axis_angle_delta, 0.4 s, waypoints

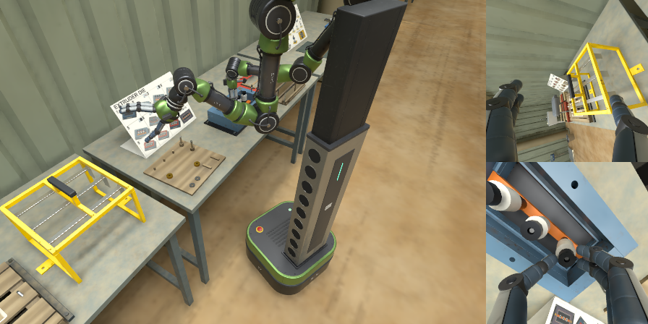R 566 40 973, -7 1 -100, -93 35 7, 28, tips 0 -23 145, 12 22 147, -12 22 147. L 260 664 1246, 36 87 -34, -13 -32 -94, 126, tips 0 75 145, 12 -74 147, -12 -74 147. Base. Camera -625 867 1846, 58 -44 -68, -60 -80 1

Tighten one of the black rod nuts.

right position: 0.2 0.1 0.1; rotation: 0.02 -0.02 1.00 38.4; gripper: 2.8; index: 0.0 0.0 0.0; middle: 0.0 -0.1 0.0
left position: 0.0 0.0 0.0; rotation: 0.97 -0.23 0.02 0.1
